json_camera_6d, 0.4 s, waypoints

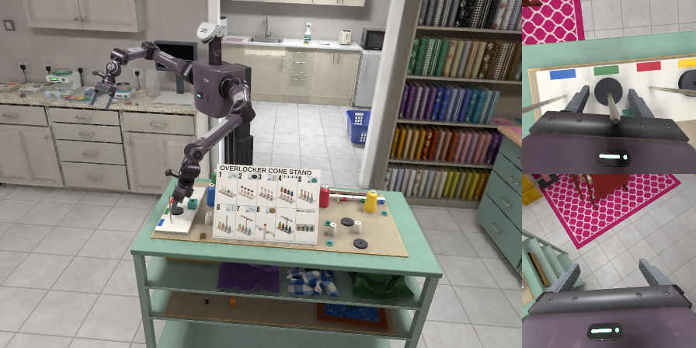R -861 -365 2032, -35 94 -5, -83 -29 47, 110. L -383 141 1744, -40 77 51, 25 -44 86, 71. Base. Camera 1808, 4 -89 -46
{"right": {"position": [-0.861, -0.365, 2.032], "rotation": [-0.427, -0.209, -0.880, -0.834, -0.285, 0.472], "gripper": 0.110}, "left": {"position": [-0.383, 0.141, 1.744], "rotation": [-0.884, -0.467, 0.015, 0.248, -0.441, 0.862], "gripper": 0.071}, "base": [0.000, 0.000, 0.000]}

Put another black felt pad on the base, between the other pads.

{"right": {"position": [-0.860, -0.366, 2.032], "rotation": [-0.427, -0.210, -0.879, -0.834, -0.284, 0.473], "gripper": 0.110}, "left": {"position": [-0.414, -0.003, 1.691], "rotation": [-0.877, -0.427, -0.222, -0.010, -0.444, 0.896], "gripper": 0.071}, "base": [0.000, 0.000, 0.000]}
